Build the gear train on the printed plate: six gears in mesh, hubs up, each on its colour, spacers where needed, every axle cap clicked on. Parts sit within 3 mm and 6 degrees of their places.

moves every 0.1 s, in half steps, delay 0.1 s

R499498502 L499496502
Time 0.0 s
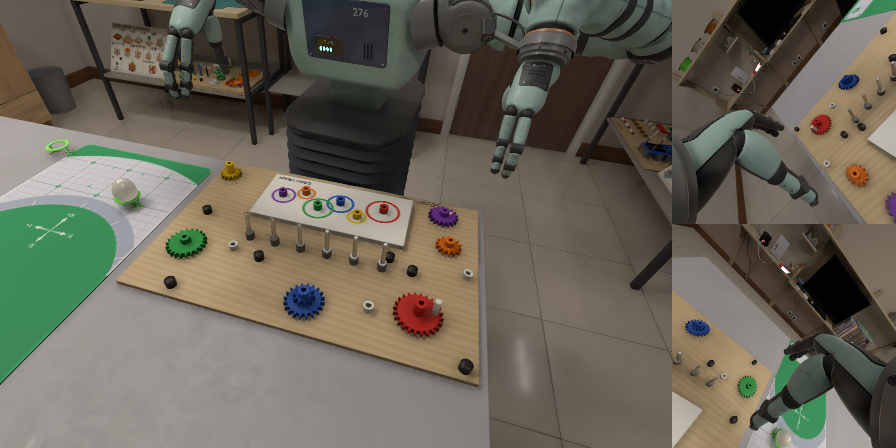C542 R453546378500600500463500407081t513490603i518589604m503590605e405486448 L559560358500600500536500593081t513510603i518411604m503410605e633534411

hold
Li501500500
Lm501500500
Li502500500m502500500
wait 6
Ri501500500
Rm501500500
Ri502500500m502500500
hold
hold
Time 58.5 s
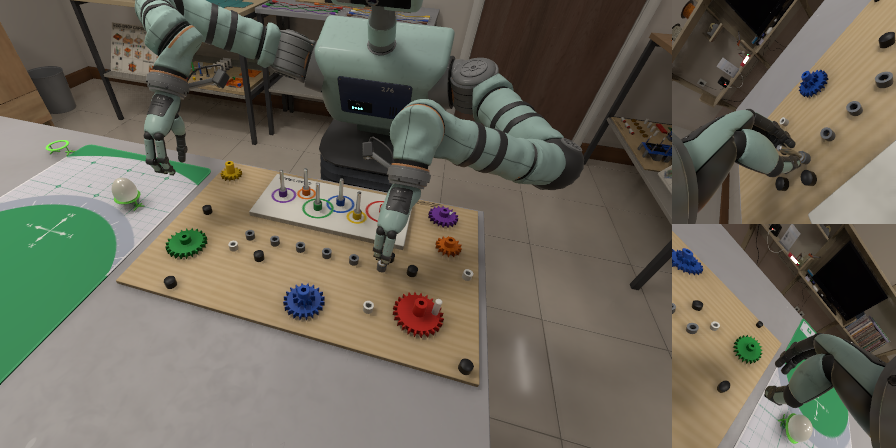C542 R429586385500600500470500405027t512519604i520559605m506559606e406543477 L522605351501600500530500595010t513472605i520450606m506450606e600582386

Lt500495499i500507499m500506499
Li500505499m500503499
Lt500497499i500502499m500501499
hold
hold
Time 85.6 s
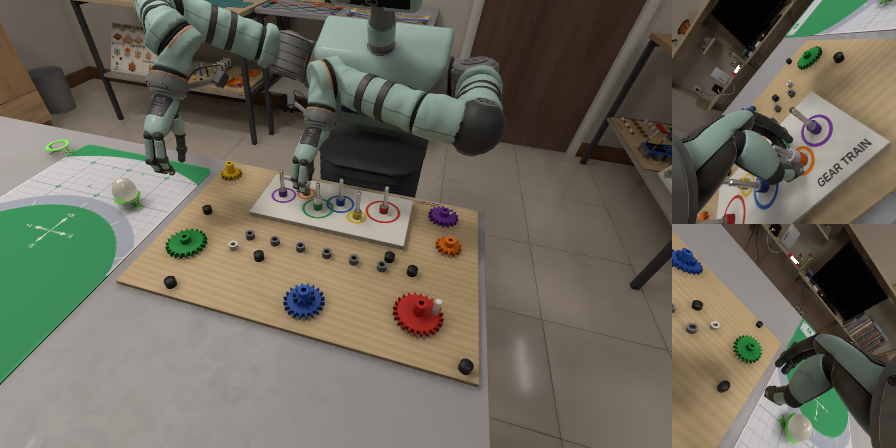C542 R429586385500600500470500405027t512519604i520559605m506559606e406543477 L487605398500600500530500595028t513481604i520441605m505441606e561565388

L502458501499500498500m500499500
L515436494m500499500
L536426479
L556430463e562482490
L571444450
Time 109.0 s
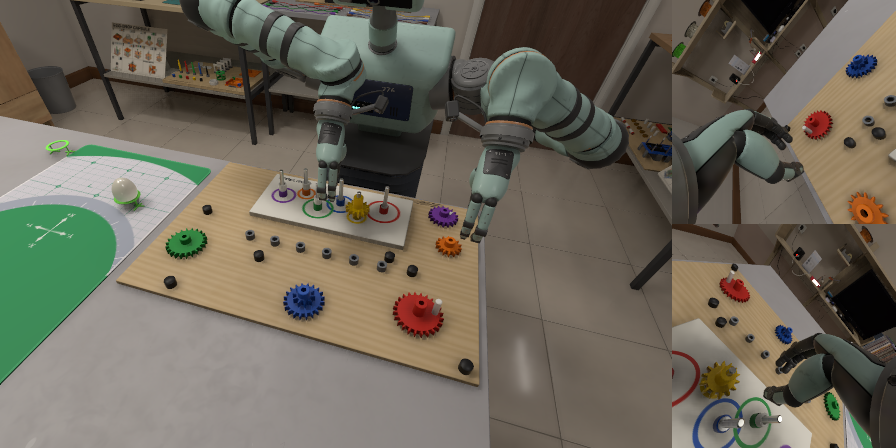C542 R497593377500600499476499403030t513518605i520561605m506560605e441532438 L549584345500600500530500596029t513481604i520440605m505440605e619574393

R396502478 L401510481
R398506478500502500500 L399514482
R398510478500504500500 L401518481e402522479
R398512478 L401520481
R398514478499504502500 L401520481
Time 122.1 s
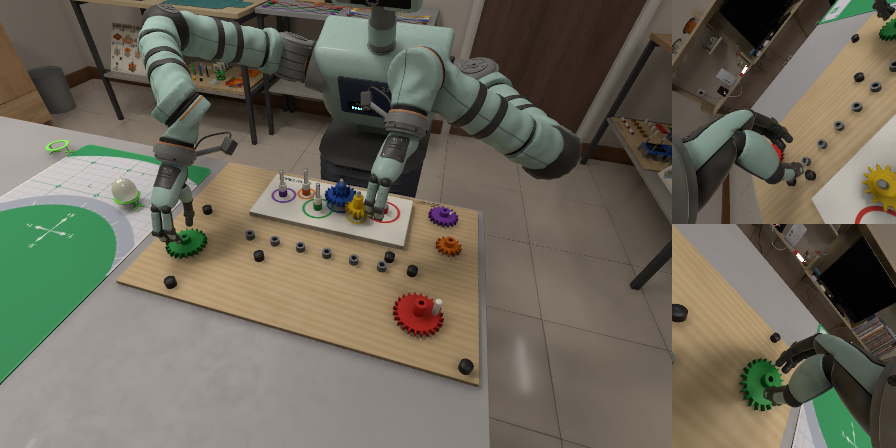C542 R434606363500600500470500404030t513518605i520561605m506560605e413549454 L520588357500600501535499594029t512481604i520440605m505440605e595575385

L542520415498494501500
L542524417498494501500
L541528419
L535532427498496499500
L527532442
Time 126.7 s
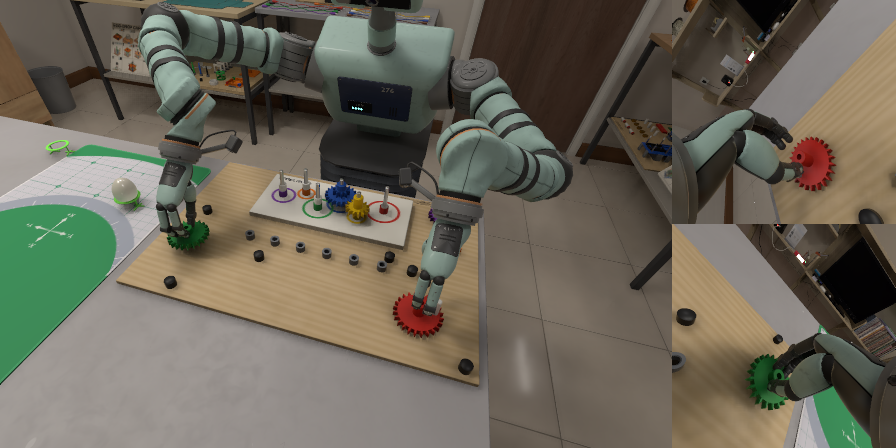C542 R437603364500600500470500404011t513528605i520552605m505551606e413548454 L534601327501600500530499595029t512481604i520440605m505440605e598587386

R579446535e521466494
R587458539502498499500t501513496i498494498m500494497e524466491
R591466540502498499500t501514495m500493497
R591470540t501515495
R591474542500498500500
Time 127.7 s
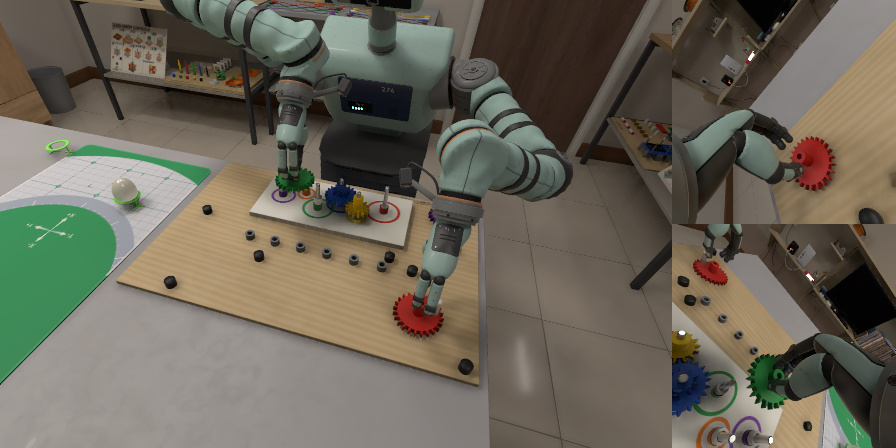C542 R485588384500600500474500403011t513528605i520552605m505551606e428531449 L534601327501600500530499595029t512481604i520440605m505440605e598587386

R544506521500498500500
R517510510
R504508505t500512496i499494498
Rt500510497i499495499m500494498
hold
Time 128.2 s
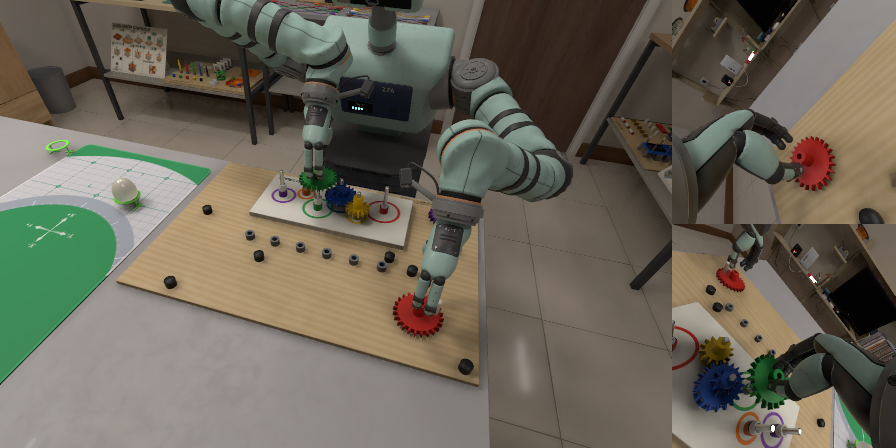C542 R493590387500600500475500403011t513528605i520552605m505551606e434530445 L534601327500600500530499595029t512481604i520440605m505440605e598587386

hold
Ri499495498
hold
hold
hold
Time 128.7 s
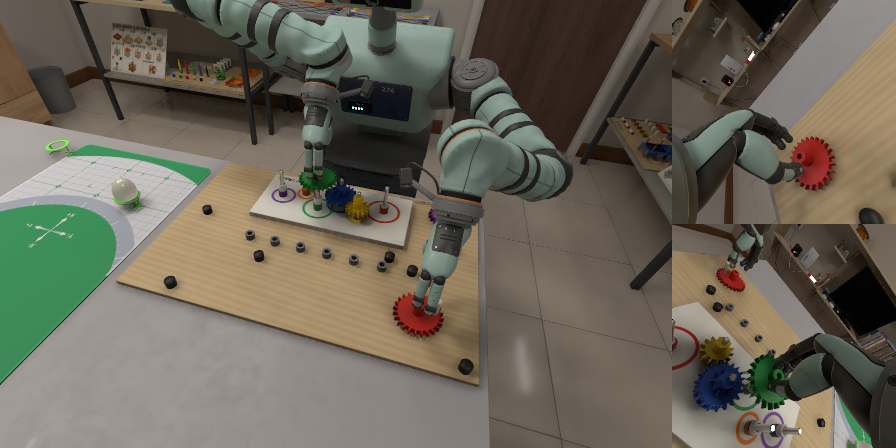C542 R493590387500600500475500403011t513528605i520552605m505551606e434530445 L534601327500600500530499595029t512481604i520440605m505440605e598587386

hold
R499498502
hold
R499496502
R499496502
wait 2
R501498502499496498500
R499500502499494498500
R499504502500496500500
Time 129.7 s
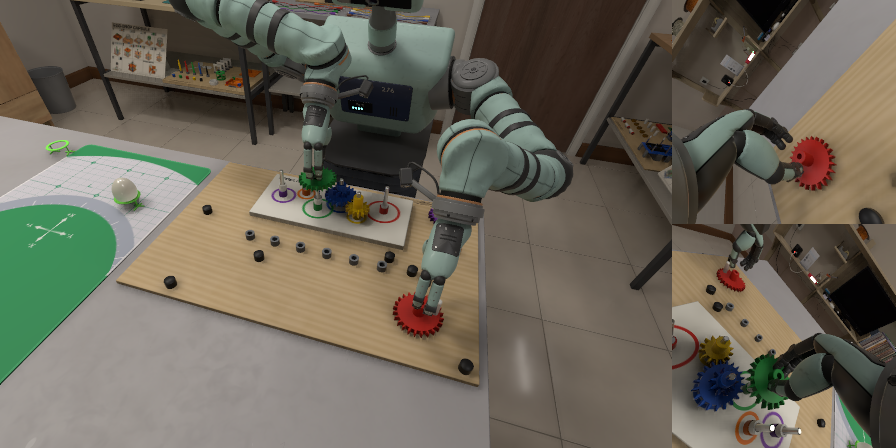C542 R493590387500600500476500403011t513528605i520552605m506551606e434530445 L534601327500600500530499595029t512481604i520440605m505440605e598587386

R501508502
R501508502
R501508502
R501512502
R499516502
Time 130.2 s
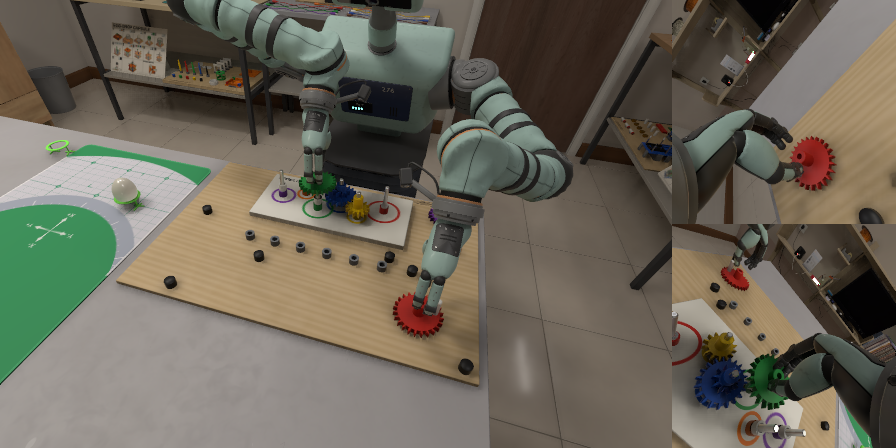C542 R493593387500600500478500403011t513528605i520552605m506551606e433531444 L534601327500600500530499595029t512481604i520440605m505440605e598587386

R499512502
R501508502
hold
hold
hold
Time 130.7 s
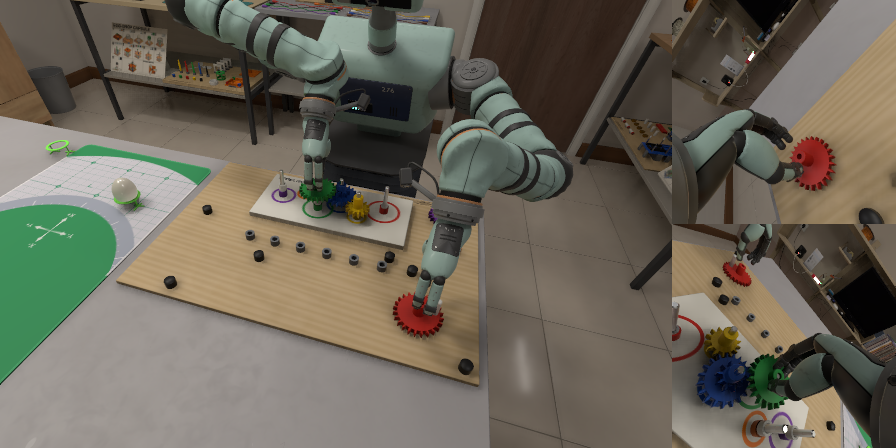C542 R493596387500600500478500403011t513528605i520552605m506551606e433533443 L534601327500600500530499595029t512481604i520440605m505440605e598587386

hold
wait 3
R501500502
R501502502500498500500
R499504502
R499506502
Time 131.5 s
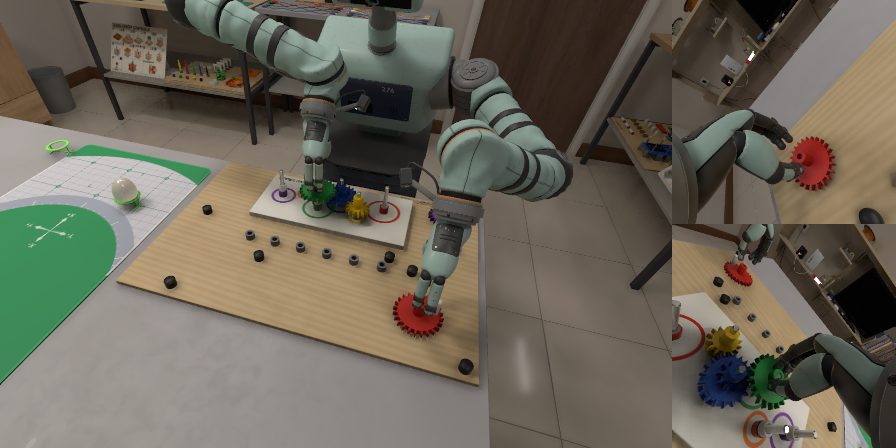C542 R493597387500600500478500402011t513528605i520552605m506551606e433533443 L534601327500600500530499595029t512481604i520440605m505440605e598587386

R501508502
R501508502
R499504502
R499502502
hold
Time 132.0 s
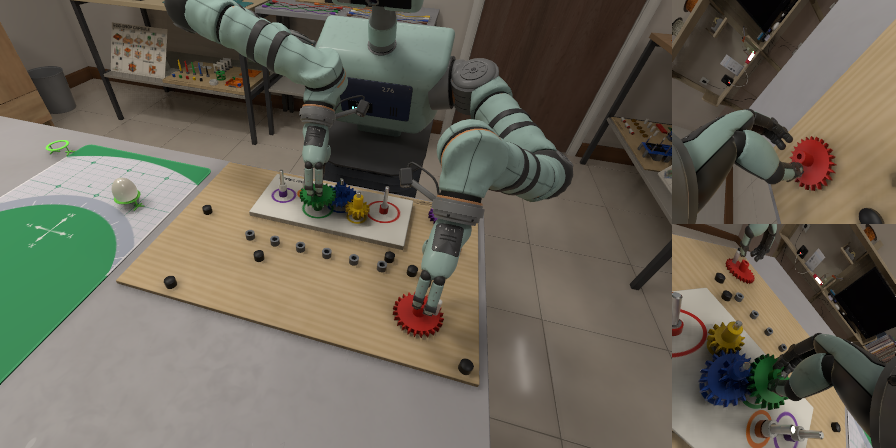C542 R493599387500600500478500402011t513528605i520552605m506551606e433535442 L534601327500600500530499595029t512481604i520440605m505440605e598587386

hold
hold
Rt500505499i499498500m500497499
Rt500501500i500499500m500499500
Rt500499500i500501500m500501500
Rt500499500i500502500m500502500
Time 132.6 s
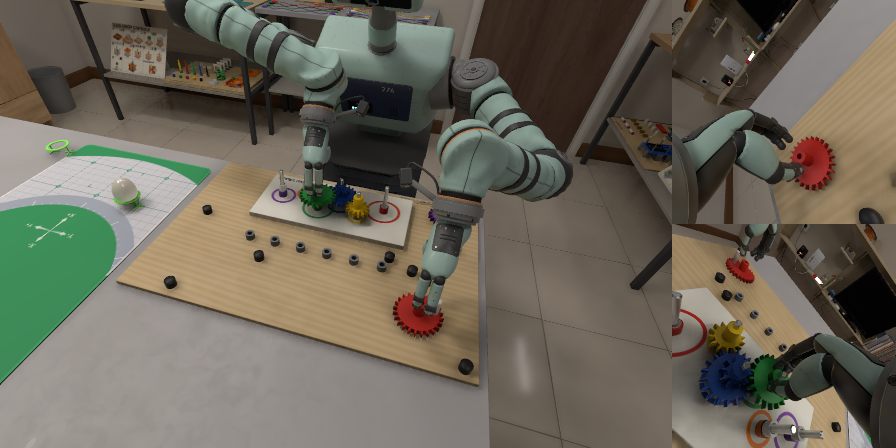C542 R493600387500600500478500402012t513527605i520552606m505551606e433535442 L534601327500600500530499595029t512481604i520440605m505440605e598587386

Rt500498500i500503500m500503500
Rt500497500i500503500m500504500
Rt500491500i500508500m500510500
Rt500490499i500506500m500510499
Rt500491499i500503500m500509499
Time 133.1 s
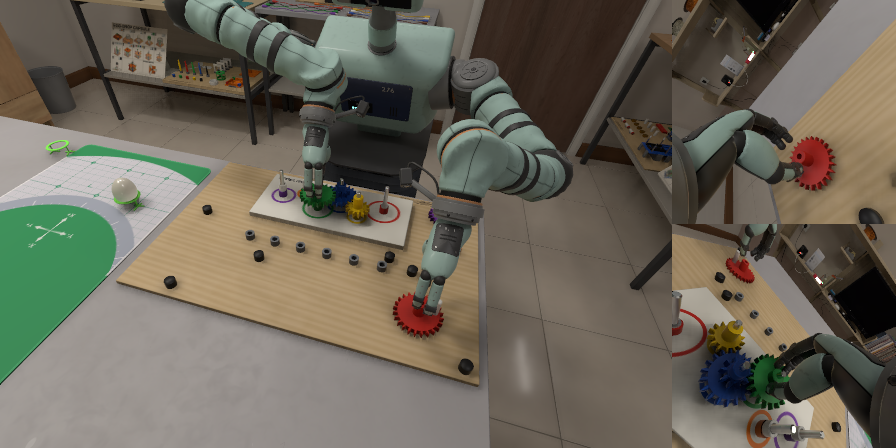C542 R493600387500600500478500402024t513522605i520558605m505558606e433535442 L534601327500600500530499595029t512481604i520440605m505440605e598587386

Rm500504499
Rt499500500m500499500
Rt500502501m500497501
R497490503
R488478503t500502500m500498500
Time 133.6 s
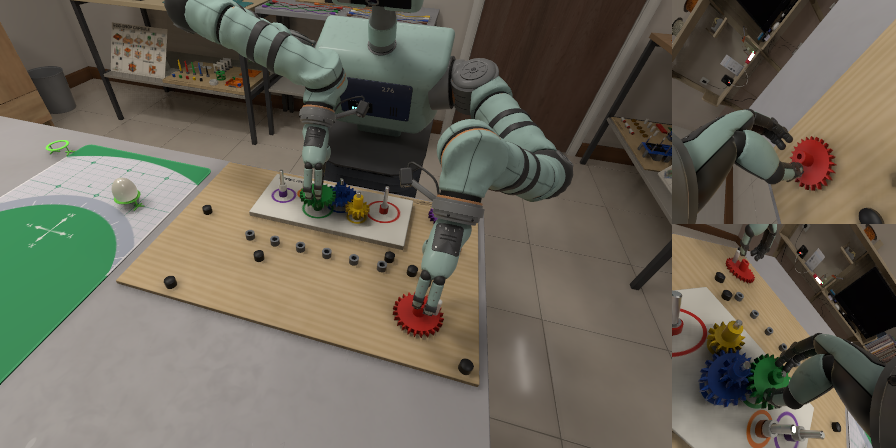C542 R493600387500600500478500402032t513517605i520560605m505562605e433535442 L534601327500600500530499595029t512481604i520440605m505440605e598587386

R467470501t500502500
R436468502498502501500
R416470504
R407472504500504500500
R403476503
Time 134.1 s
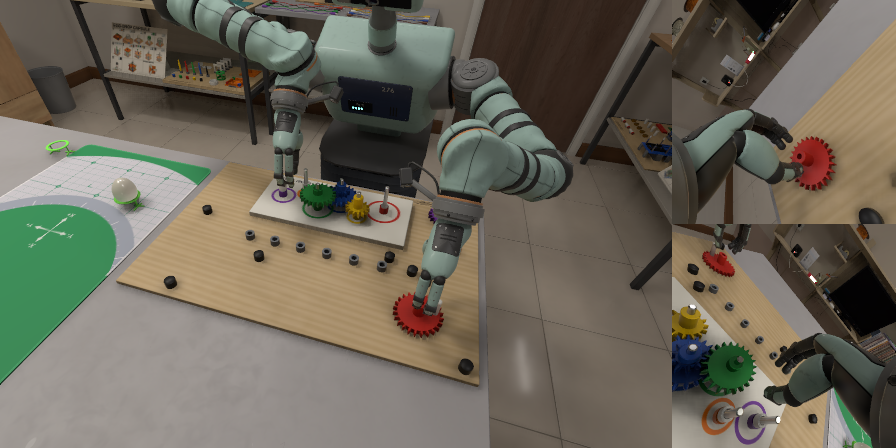C542 R478593388500600499477499403029t513519605i520560605m505560605e424534451 L534601327500600500530499595029t512481604i520440605m505440605e598587386

R402478501501504502500
R402478501501504502500e462512555
R403478503501504502500e468512553
R405480503500504500500e470516548
R404482501500504500500
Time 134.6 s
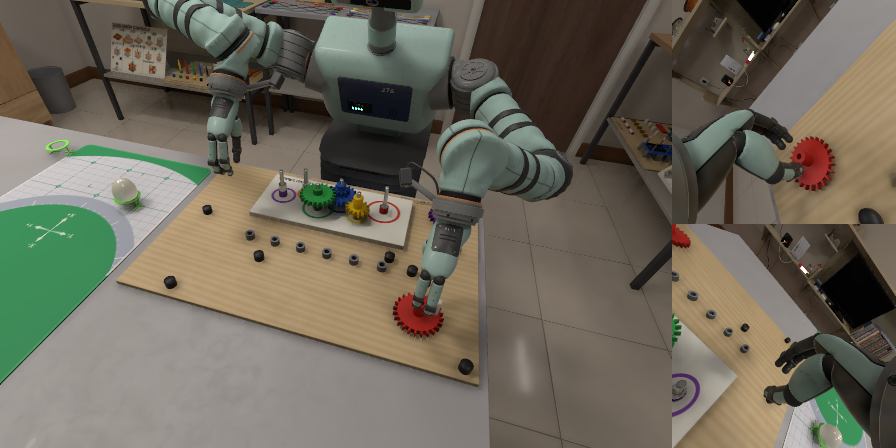C542 R451587388500600500474500403029t513519605i520560605m505560605e411537469 L534601327500600500530499595029t512481604i520440605m505440605e598587386

R402484501501504502500
R403488503501504502500
R409490502499504502500
R421494502
R444500502500502500500
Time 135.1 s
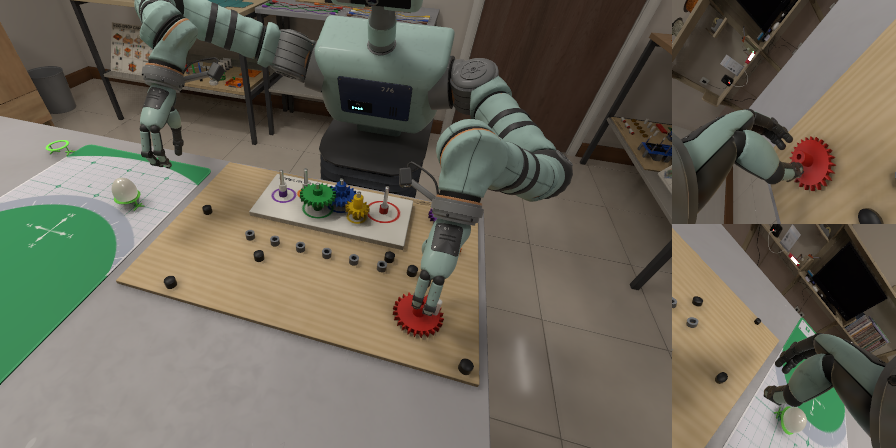C542 R425585388500600500471500404029t513519605i520560605m505560605e405543481 L534601327501600500530499595029t512481604i520440605m505440605e598587386

R471508502
R492508502
R501502502
hold
hold
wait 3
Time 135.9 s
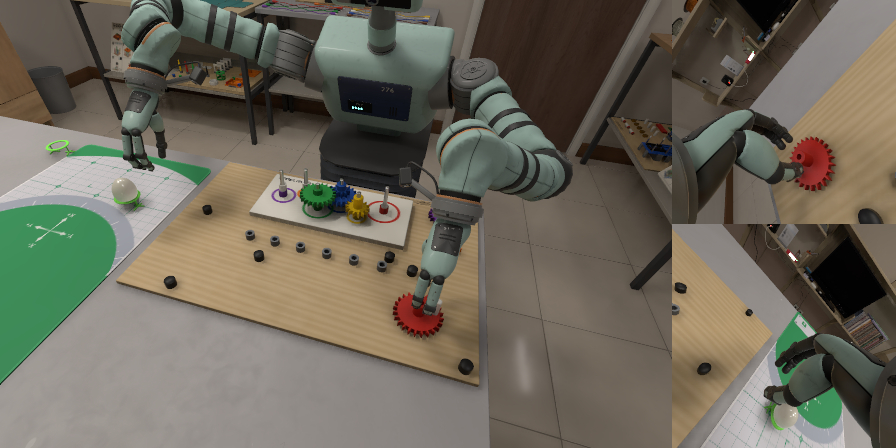C542 R419587389500600500470500405029t513519605i520560605m505560605e404545483 L534601327501600500530499595029t512481604i520440605m505440605e598587386

hold
R502496501
hold
R502496501
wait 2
L501510504498500501500
L504524505499500502500
L503526503
L502522501
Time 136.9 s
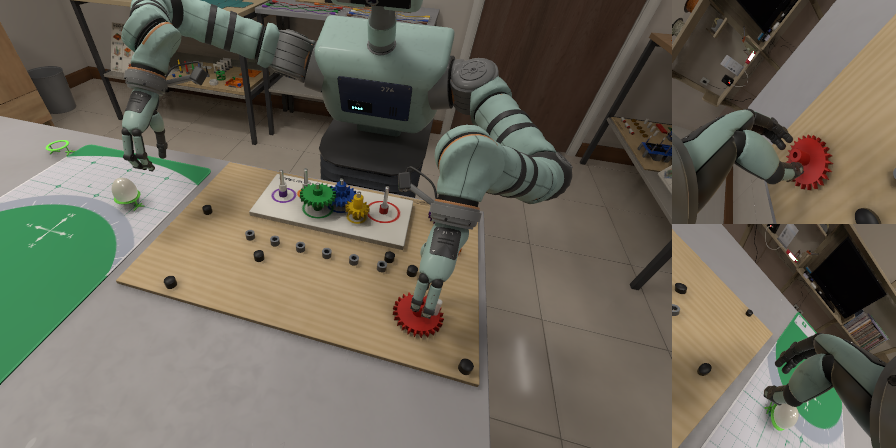C542 R419587389500600500470500405029t513519605i520560605m505560605e404545483 L534604327500600500530500595029t512481604i520440605m505440605e599589387

L501514502
L501506504
hold
L501498502
Lt500497500i500503500m500502500
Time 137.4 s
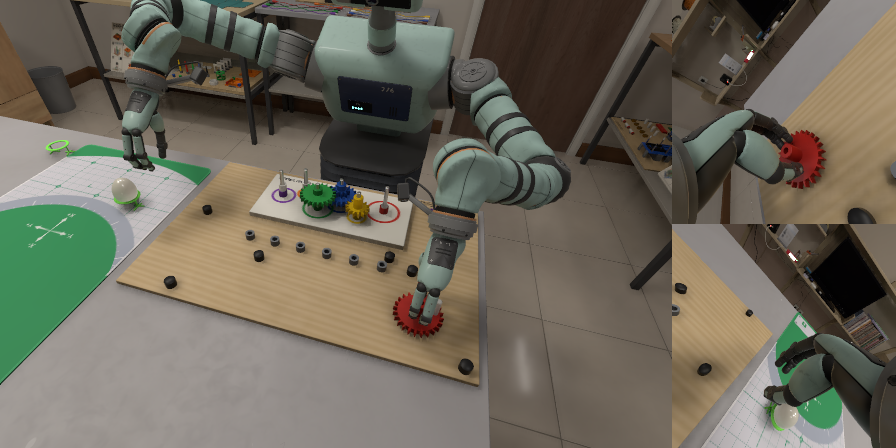C542 R419586389500600500470500405029t513519605i520560605m505560605e404545483 L534608327500600500530500595029t512481604i520440605m505440605e600591387

Lt500495500i500505500m500504500
hold
Lt500495500i500505500m500504500
Lt500496500i500505500m500504500
Li500505500m500504500
Lt500496500i499505500m500504500
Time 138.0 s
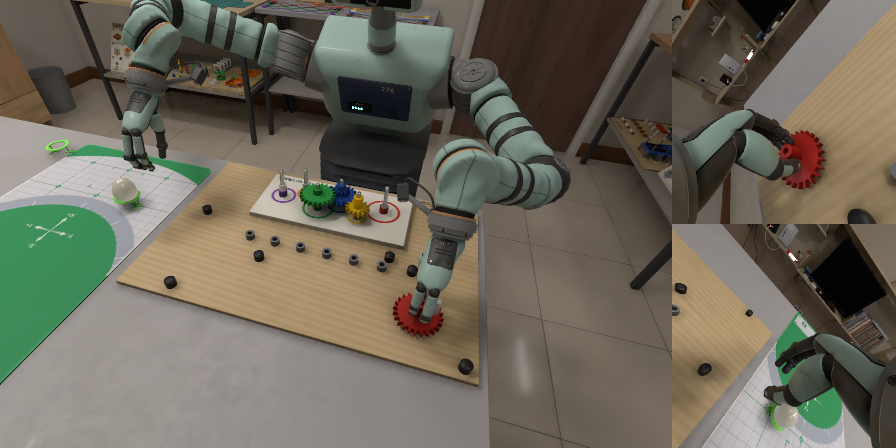C542 R419586388500600500470500405029t513519605i520560605m505560605e404545483 L534608327500600500530500595017t513475604i521446605m505445605e600591387

Lt500496500i499502500m500504500
Lt500499500m501500500
Lt501495498i499504499m500502499
Lt501490497i499506498m500504498
Lt502487495i499508497m499506497
hold
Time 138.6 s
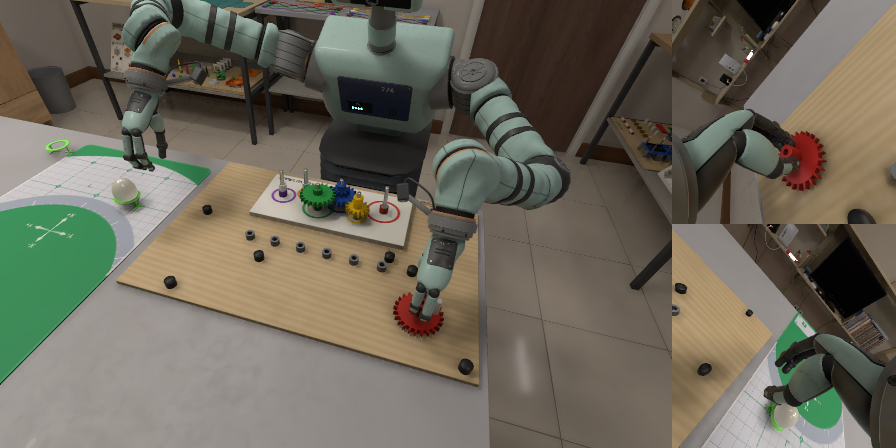C542 R419587388500600500470500405029t513519605i520560605m505560605e404545483 L534608327500600500530500595012t512473604i520449606m505448605e600591387

Lt501487496m500506498
hold
hold
L501476512
L498454528t501492498i499505499m500504499
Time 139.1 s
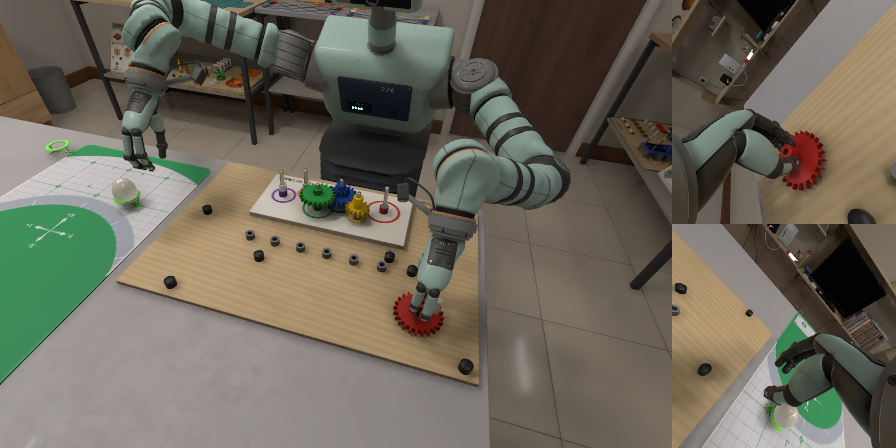C542 R419587388500600500470500405029t513519605i520560605m505560605e404545483 L534608327500600500530500595011t512472604i520450605m505448605e600591387

L493444556
L489444584t501490497m500505498
L487450600t501489497i499506498
L485456604t501487496i498507497m500506497
L485462604
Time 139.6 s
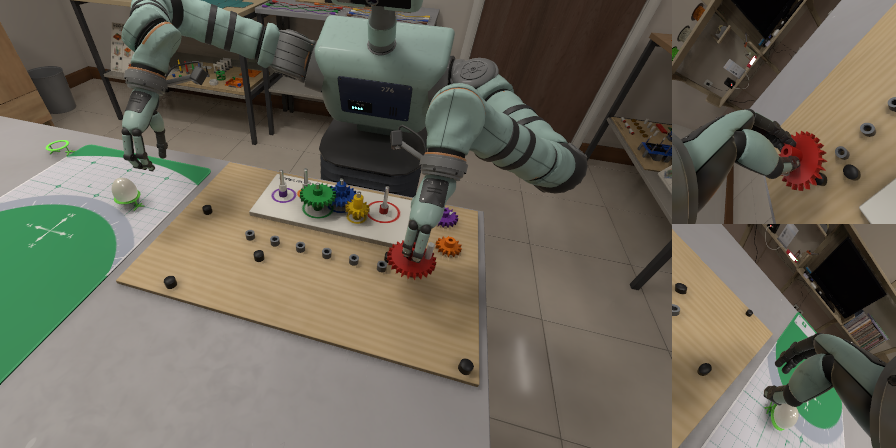C542 R419586389500600500470500405029t513519605i520560605m505560605e404545483 L531595347499600499530501595011t513473604i521450606m506448605e604584387

L485464606
L486468608e498446499
L486472608e489444499
L486480600e485444500
L490488586e484454501
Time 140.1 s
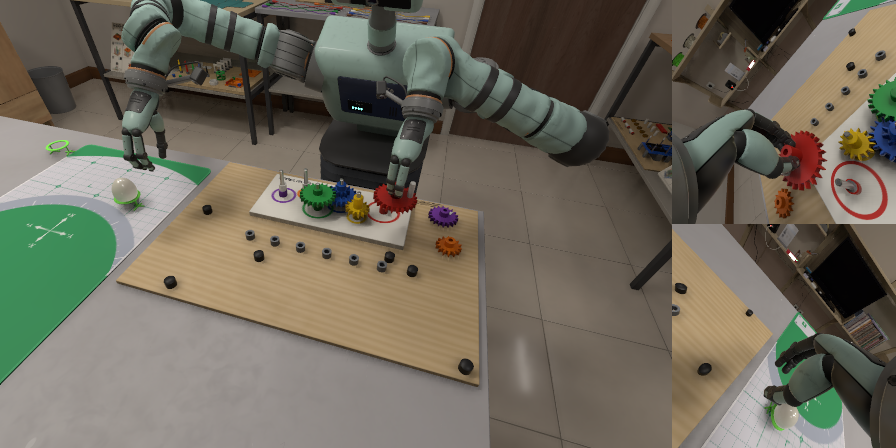C542 R419587389500600500470500405029t513519605i520560605m505560605e404545483 L527587375499600499530502595011t512473604i520450605m506448605e605569387

L495500556e484478501
L498510528e491500498
L499506511502500499500t501489497i499505499m499505498e493506498
L501500504t501491498i499504499m499504499
hold
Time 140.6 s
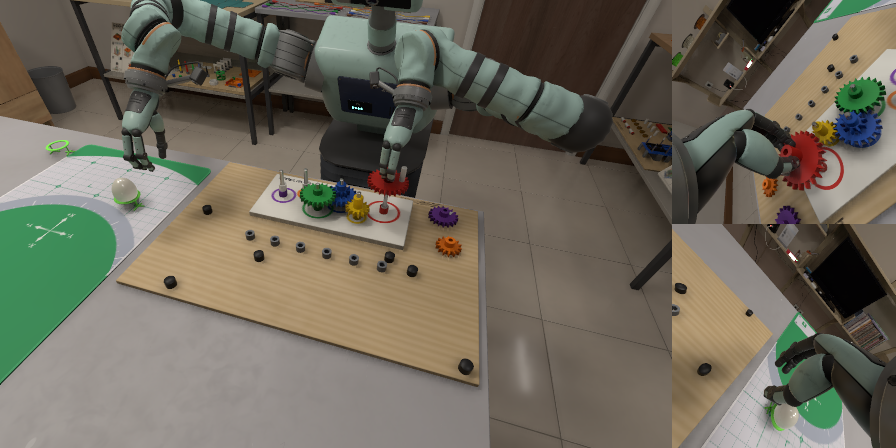C542 R419587388500600500470500405029t513519605i520560605m505560605e404545483 L526588385500600499530501595011t512473604i520450605m505448605e603563387

Li499505498m500504498
hold
hold
hold
L501498502500504500500
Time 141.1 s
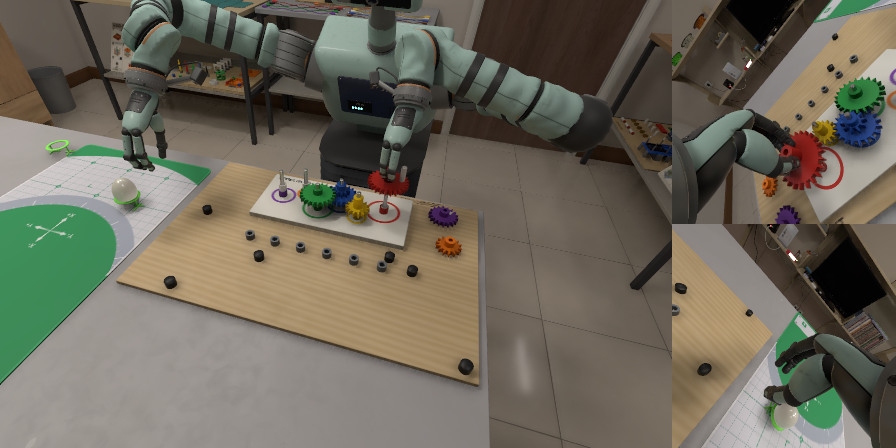C542 R419587388500600500470500405029t513519605i520560605m505560605e404545483 L526588385500600500530500595011t512473605i520450605m505448605e603563387

L501500502502508499500
L501504502
L502508501
L502508501
L501508504
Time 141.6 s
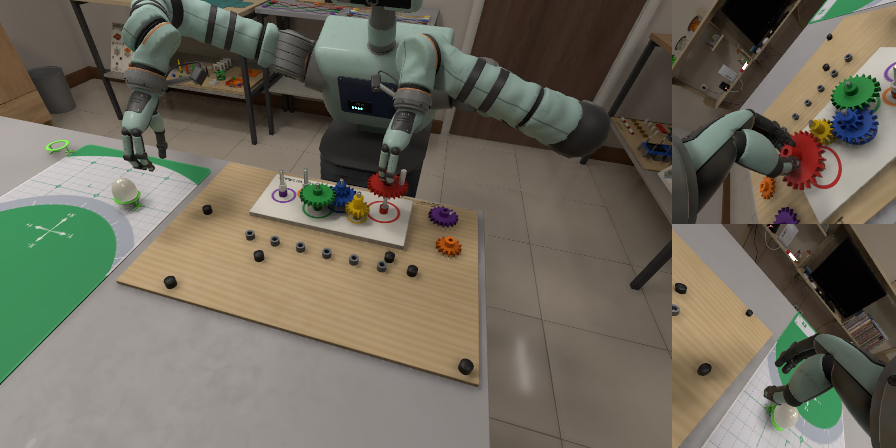C542 R419587388500600500470500405029t513519605i520560605m505560605e404545483 L526590385500600501533499594011t512473605i520450605m505448605e603565387

L501512504
L501514502
L501512502
L501508502
hold
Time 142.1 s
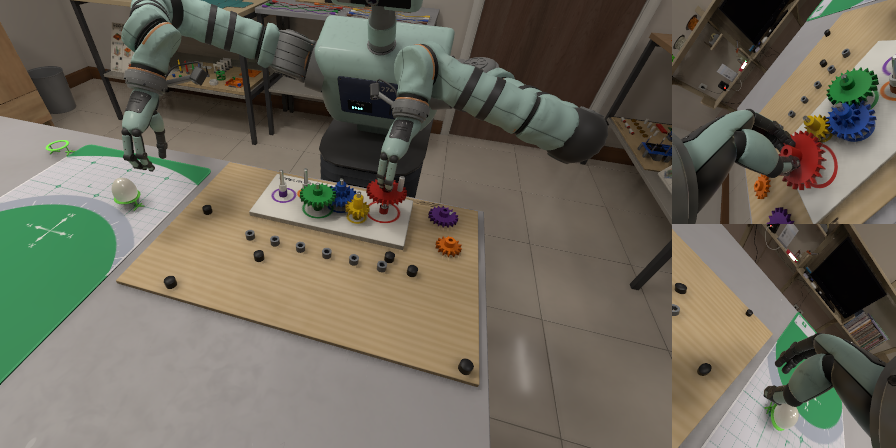C542 R419587388500600500470500405029t513519605i520560605m505560605e404545483 L526594385500600501533499594011t512473605i520450605m505448605e604568387

hold
hold
hold
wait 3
L502504501498500501500
L503512503
